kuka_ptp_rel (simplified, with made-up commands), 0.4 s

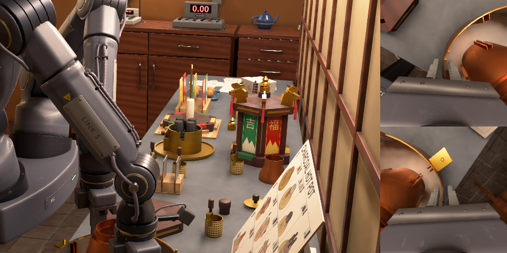R joints 24 36 3 104 -34 37 -27, 430 -357 73, 0 0 -100, 53 -84 0, 20. L joints -49 64 6 97 -28 39 110, 303 -157 73, 0 0 -100, 54 -84 0, 26. Torso joints 529. Base. Camera 625 -1238 651, -12 95 -28, 99 14 4

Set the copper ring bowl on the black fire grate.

R: PTP_REL {A1 -0.35, A2 -0.04, A3 -0.42, A4 0.30, A5 -0.41, A6 -0.61, A7 0.69}
R: GRIP(0.0)
L: GRIP(0.0)
